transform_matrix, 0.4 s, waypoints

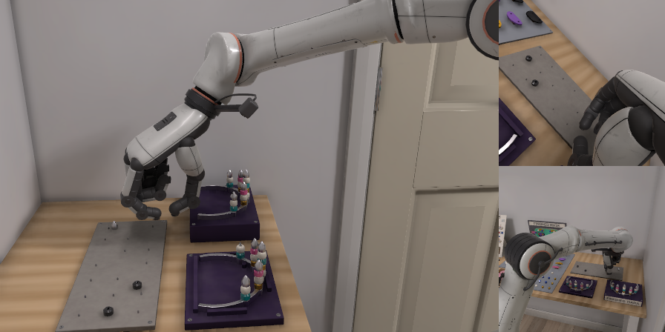R 585 -409 52, -1 1 -100, 100 1 -1, 2, tips 24 49 154, 25 84 156, 9 62 105, -14 57 93, -30 55 84. Base. Camera 737 351 440, -35 -87 -36, -93 37 1
matrix: -0.008 1.000 -0.011 0.585 1.000 0.008 0.005 -0.409 0.005 -0.011 -1.000 0.052; gripper: 0.002; thumb: 0.024 0.049 0.154; index: 0.025 0.084 0.156; middle: 0.009 0.062 0.105; ring: -0.014 0.057 0.093; little: -0.030 0.055 0.084
base: 0.000 0.000 0.000

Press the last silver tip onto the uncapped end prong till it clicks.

matrix: 0.020 1.000 0.002 0.645 1.000 -0.020 -0.005 -0.486 -0.004 0.002 -1.000 0.031; index: 0.026 0.084 0.156; middle: 0.008 0.062 0.105; ring: -0.014 0.058 0.093
